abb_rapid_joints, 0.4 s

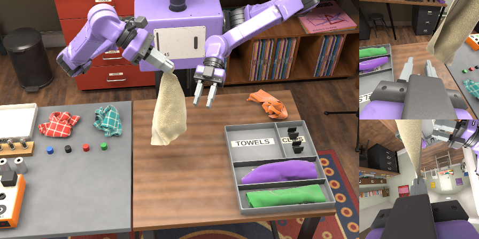R joints 100 30 133 76 -42 -104 -162, 539 -62 433, 27 77 -57, -94 33 -1, 2. L joints 146 41 54 136 -113 -55 109, 478 47 220, 82 -35 -45, -40 -92 -2, 33. Torso joints 617. Base. Camera 1461 -80 1177, -69 4 -72, 8 100 -2
T_ROB_R: MoveAbsJ [99.9,29.6,132.7,75.7,-42.2,-103.7,-162.1], vmax, fine, tool0;
T_ROB_R: g_MoveTo 2.2;
T_ROB_L: MoveAbsJ [146.1,41.3,54.5,136.3,-113.1,-55.5,108.5], vmax, fine, tool0;
T_ROB_L: g_MoveTo 32.8;
Set_torso [617.1];
Set_base [0.0,0.0,0.0];

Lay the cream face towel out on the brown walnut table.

T_ROB_R: MoveAbsJ [100.4,29.6,131.7,76.2,-44.9,-102.0,-160.6], vmax, fine, tool0;
T_ROB_R: g_MoveTo 3.0;
T_ROB_L: MoveAbsJ [140.8,27.5,56.9,134.0,-119.6,-73.4,135.2], vmax, fine, tool0;
T_ROB_L: g_MoveTo 28.8;
Set_base [0.1,0.0,0.0];
